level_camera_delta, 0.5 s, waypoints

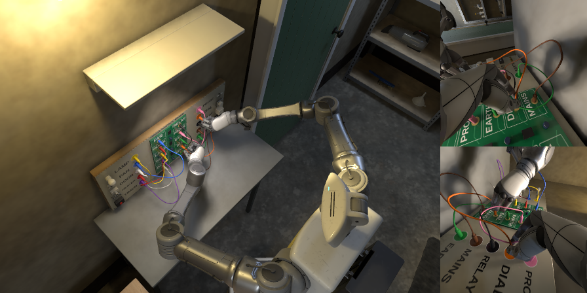R 1 1260 980, -65 47 60, -68 -1 -73, 0, tips 17 40 134, 18 59 135, 7 47 75, -11 43 66. L -81 1371 883, -64 48 60, -69 0 -73, 0, tips 17 -40 134, 18 -58 135, 7 -47 79, -11 -43 71. Base. Camera 1492, 5 83 55, 100 -6 0

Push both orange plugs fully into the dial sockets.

R493499506500500500501t500506498i501494498m500500498r500502498 L494499505t501487497i502513496m500500494r500500495 B500500500
